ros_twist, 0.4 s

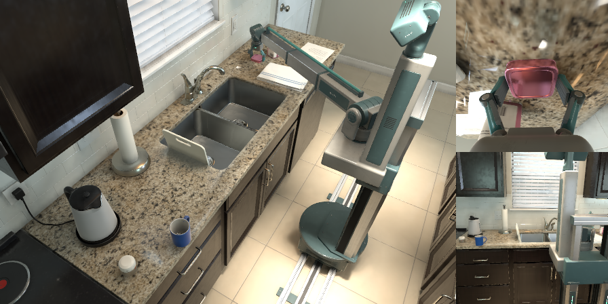R 903 -542 10, 0 -20 -98, 100 0 0, 81. Camera -81 1452 1281, 37 -61 -70, -85 -53 1

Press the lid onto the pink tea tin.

twist: {linear: {x: 0.001, y: -0.002, z: 0.061}, angular: {x: 0.00, y: 0.00, z: -0.02}}
gripper: {position: 0.071}
